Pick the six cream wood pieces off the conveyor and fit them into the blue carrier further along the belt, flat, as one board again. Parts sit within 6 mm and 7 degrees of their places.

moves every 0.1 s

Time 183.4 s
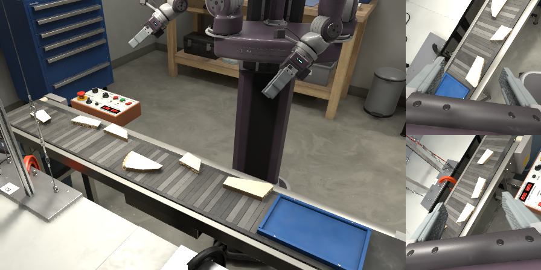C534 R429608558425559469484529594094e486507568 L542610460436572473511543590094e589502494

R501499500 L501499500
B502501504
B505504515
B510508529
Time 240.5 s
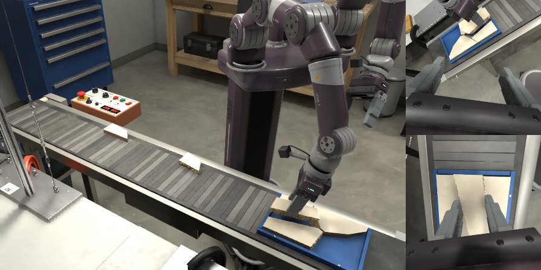C534 R557665407475597508534500594040e557556443 L600625447458572445464543583094e623517500

R500505500
R500506501
R500507501499499500500
R500508501
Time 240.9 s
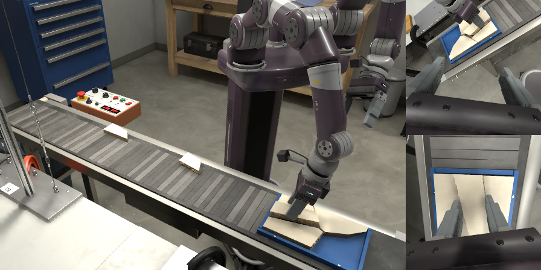C534 R557669407476597507533501594040e557558443 L600625447458572445464543583094e623517500

R500508501
R501506501
R501504500
R500503501
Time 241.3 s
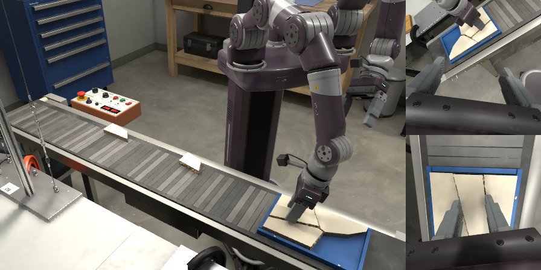C534 R557672406476597507533501594040e557561442 L600625447458572445464543583094e623517500

hold
hold
R500500501500500500510
R500500501500500500509
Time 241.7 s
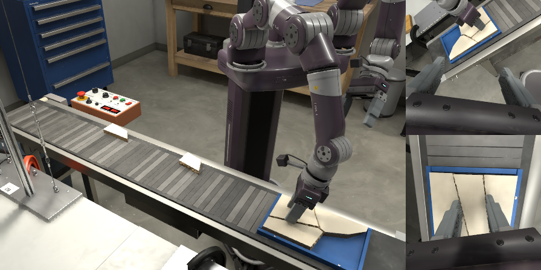C534 R557672406476597507533501594041e557561442 L600625447458572445464543583094e623517500

hold
hold
R499495501
R498485502
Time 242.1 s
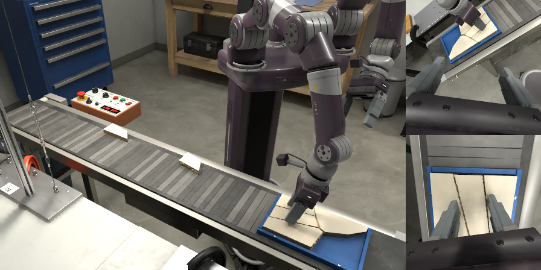C534 R557670407476597507533501594049e557560442 L600625447458572445464542583094e623517500

R493477506500501500500
R483474513
R472477522500502500520
R463481528
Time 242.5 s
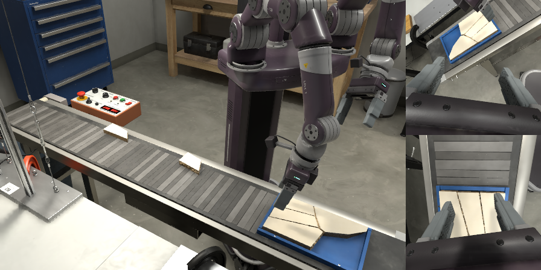C534 R548661413477597507535502594069e552549446 L600625447458572445464542583094e623517500

R459487532501503501500
R457493533501503501500
R456497534501503501500
R456498534501503501500
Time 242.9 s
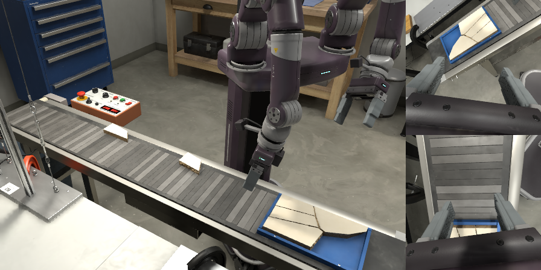C534 R529658428477597508539501592069e541540451 L600625447458572445464542583094e623517500

R456498534
R456498534500502500500
R457499534500503500500
R457499534501503501500
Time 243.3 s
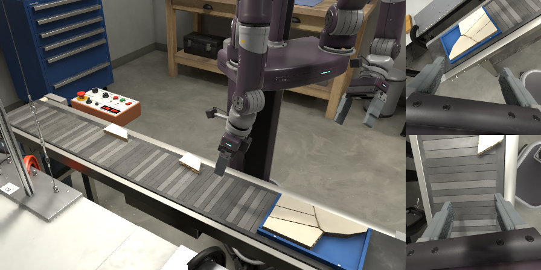C534 R510658442478597509542501591069e528536457 L600625447458572445464542583094e623517500

R457499534501503501500
R456499534500503501500
R456499534500503501500
R457498534501503501500
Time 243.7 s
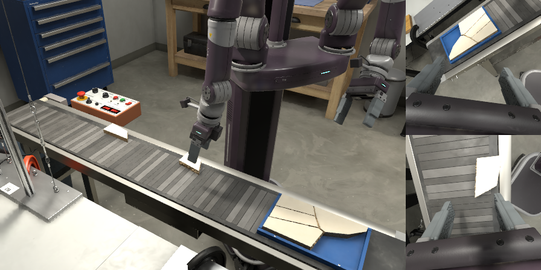C534 R491658457479597510546501589069e513536466 L600625447458572445464542583094e623517500

R457498533501502502500
R456499533501502502500
R456499533500503501500
R456499534500503501500
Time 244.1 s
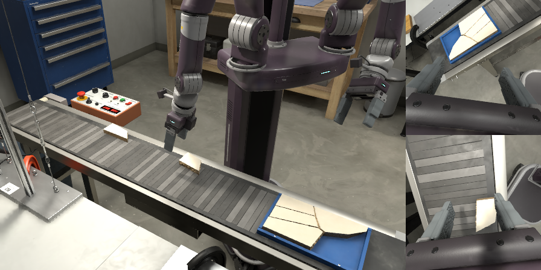C534 R472658471479597511549501587069e500536477 L600625447458572445464542583094e623517500

R456498534501503501500
R456498533501503501500
R456499533
R456499533501502502500
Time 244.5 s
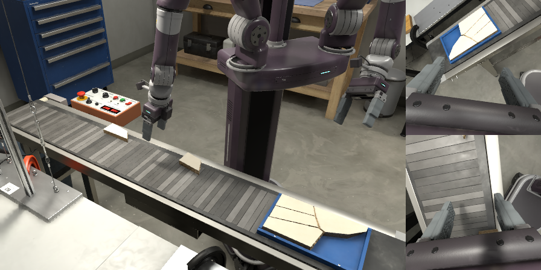C534 R453658486479597513552500585069e487537487 L600625447458572445464543583094e623517500

R456498533501503502500
R455498534500503501500
R455500534500503501500
R455501533501503501500
